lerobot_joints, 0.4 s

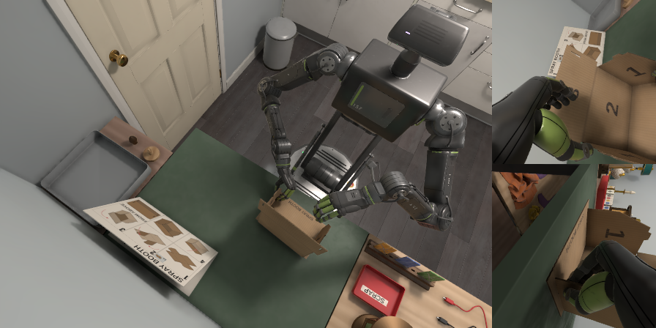R joints 18 40 -47 110 33 -31 -56, 478 -95 27, 79 1 -61, -1 100 0, 0, tips 15 33 123, 18 46 124, 4 46 124, -12 47 122, -28 49 109. L joints 53 32 -37 121 47 -80 0, 502 84 277, 43 0 -90, -55 79 -26, 72, tips 15 -3 124, 21 -91 125, 4 -90 125, -12 -91 122, -28 -93 108. Torso joints 422. Base. Camera 860 -14 1177, -33 -23 -91, -62 79 3
{"right_j1.pos": 18.1, "right_j2.pos": 40.4, "right_j3.pos": -47.3, "right_j4.pos": 110.5, "right_j5.pos": 32.5, "right_j6.pos": -30.8, "right_j7.pos": -56.1, "right_grip.pos": 0, "right_thumb_x.pos": 14.7, "right_thumb_y.pos": 33.4, "right_thumb_z.pos": 123.3, "right_index_x.pos": 18.2, "right_index_y.pos": 46.0, "right_index_z.pos": 123.7, "right_middle_x.pos": 3.9, "right_middle_y.pos": 45.9, "right_middle_z.pos": 124.3, "right_ring_x.pos": -12.1, "right_ring_y.pos": 47.0, "right_ring_z.pos": 121.6, "right_little_x.pos": -27.9, "right_little_y.pos": 48.6, "right_little_z.pos": 109.4, "left_j1.pos": 52.6, "left_j2.pos": 32.4, "left_j3.pos": -36.7, "left_j4.pos": 121.1, "left_j5.pos": 47.1, "left_j6.pos": -80.2, "left_j7.pos": 0.3, "left_grip.pos": 75, "left_thumb_x.pos": 14.9, "left_thumb_y.pos": -3.2, "left_thumb_z.pos": 124.2, "left_index_x.pos": 21.1, "left_index_y.pos": -90.9, "left_index_z.pos": 125.1, "left_middle_x.pos": 4.2, "left_middle_y.pos": -90.3, "left_middle_z.pos": 125.0, "left_ring_x.pos": -12.4, "left_ring_y.pos": -91.4, "left_ring_z.pos": 121.6, "left_little_x.pos": -27.7, "left_little_y.pos": -93.0, "left_little_z.pos": 107.9, "t1.pos": 422.2, "forward.pos": 0.0, "left.pos": 0.0, "turn_left.pos": 0.0}

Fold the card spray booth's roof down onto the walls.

{"right_j1.pos": 18.2, "right_j2.pos": 40.4, "right_j3.pos": -47.6, "right_j4.pos": 109.9, "right_j5.pos": 33.2, "right_j6.pos": -30.6, "right_j7.pos": -56.1, "right_grip.pos": 0, "right_thumb_x.pos": 20.8, "right_thumb_y.pos": 53.3, "right_thumb_z.pos": 115.7, "right_index_x.pos": 19.2, "right_index_y.pos": 36.6, "right_index_z.pos": 120.0, "right_middle_x.pos": 4.7, "right_middle_y.pos": 42.3, "right_middle_z.pos": 123.4, "right_ring_x.pos": -11.8, "right_ring_y.pos": 44.2, "right_ring_z.pos": 120.7, "right_little_x.pos": -27.9, "right_little_y.pos": 48.5, "right_little_z.pos": 109.4, "left_j1.pos": 62.7, "left_j2.pos": 17.9, "left_j3.pos": -40.6, "left_j4.pos": 107.8, "left_j5.pos": 37.6, "left_j6.pos": -88.7, "left_j7.pos": 15.1, "left_grip.pos": 76, "left_thumb_x.pos": 14.9, "left_thumb_y.pos": -3.0, "left_thumb_z.pos": 124.2, "left_index_x.pos": 21.2, "left_index_y.pos": -90.9, "left_index_z.pos": 125.0, "left_middle_x.pos": 4.3, "left_middle_y.pos": -90.3, "left_middle_z.pos": 124.9, "left_ring_x.pos": -12.2, "left_ring_y.pos": -90.9, "left_ring_z.pos": 121.5, "left_little_x.pos": -28.0, "left_little_y.pos": -92.7, "left_little_z.pos": 108.4, "t1.pos": 422.0, "forward.pos": 0.0, "left.pos": -0.2, "turn_left.pos": 0.0}
